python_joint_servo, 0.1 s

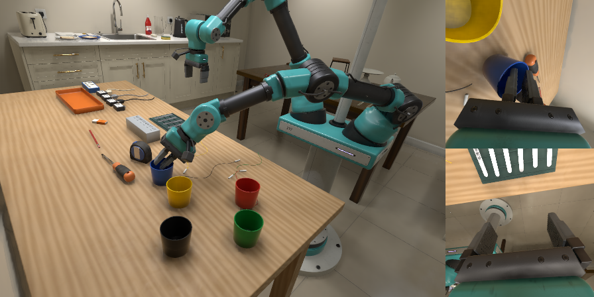R joints 15 18 108 -25 51 0, 508 -489 208, 0 0 -100, 0 -100 0, 94. L joints -26 81 45 -38 21 99, 898 -175 70, 62 -32 -71, 51 -53 68, 13. Camera 1240 378 489, -65 -58 -49, -70 70 9
right.servo_j([0.263, 0.310, 1.892, -0.438, 0.894, 0.006])
right.gripper.move(0.094)
left.servo_j([-0.449, 1.413, 0.783, -0.659, 0.374, 1.726])
left.gripper.move(0.013)

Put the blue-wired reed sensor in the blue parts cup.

left.servo_j([-0.465, 1.316, 0.909, -0.684, 0.389, 1.733])
left.gripper.move(0.023)
